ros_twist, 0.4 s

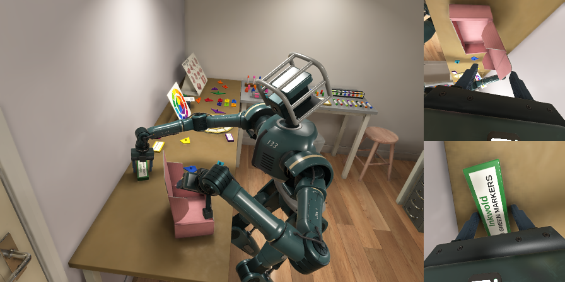R 628 -321 18, 8 1 -100, -100 -2 -8, 71. L 463 199 317, 21 -69 -70, 93 -8 35, 70. Base. Camera 581 869 916, -22 -82 -52, -97 23 5

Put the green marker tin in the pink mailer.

right_twist: {linear: {x: -0.001, y: 0.000, z: 0.000}, angular: {x: 0.00, y: 0.00, z: 0.00}}
right_gripper: {position: 0.065}
left_twist: {linear: {x: 0.000, y: 0.000, z: 0.000}, angular: {x: 0.00, y: 0.00, z: 0.00}}
left_gripper: {position: 0.070}
cmd_vel: {linear: {x: 0.000, y: 0.000}, angular: {z: 0.000}}
